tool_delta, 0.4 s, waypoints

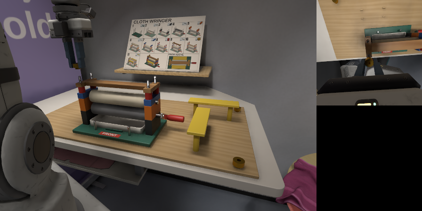R -247 75 552, 0 100 -1, 94 0 -33, 23. Camera 299, -1 36 93, 100 2 0

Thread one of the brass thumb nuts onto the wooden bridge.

R501499520499501499491
